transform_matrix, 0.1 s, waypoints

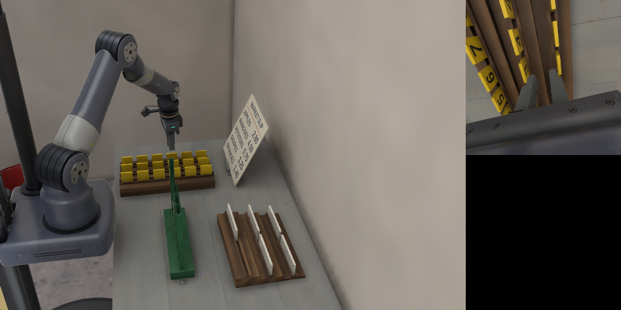R 375 412 109, 0 -1 -100, -13 99 -1, 22. Base. Camera 295 -1202 1135, 16 82 -55, 98 -18 2
matrix: -0.991 -0.131 0.002 0.375 -0.131 0.991 -0.008 0.412 -0.001 -0.008 -1.000 0.109; gripper: 0.022
base: 0.000 0.000 0.000

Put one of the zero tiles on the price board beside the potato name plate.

matrix: -1.000 -0.025 0.002 0.376 -0.025 1.000 0.000 0.437 -0.002 0.000 -1.000 0.087
base: 0.000 0.001 0.000
